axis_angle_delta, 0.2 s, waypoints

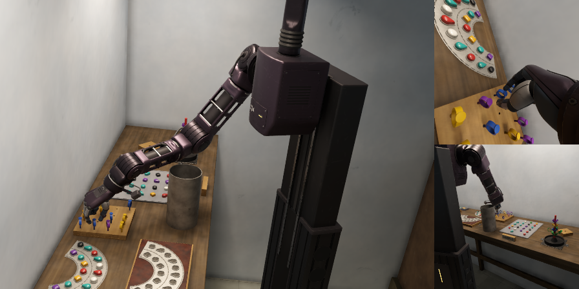R 569 -74 903, 5 -20 -98, 97 26 0, 11, tips 13 23 105, 13 56 105, 6 36 62, -8 34 56, -18 33 50. Base. Camera 683 1199 1740, -32 -86 -41, -95 31 10

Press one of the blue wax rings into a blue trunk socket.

position: 0.0 0.0 -0.9; rotation: 0.33 -0.94 0.02 0.1; gripper: 1.1; thumb: 0.0 0.0 0.0; index: 0.0 0.0 0.0; ring: 0.0 0.0 0.0; little: 0.0 0.0 0.0
base: 0.0 0.0 0.0
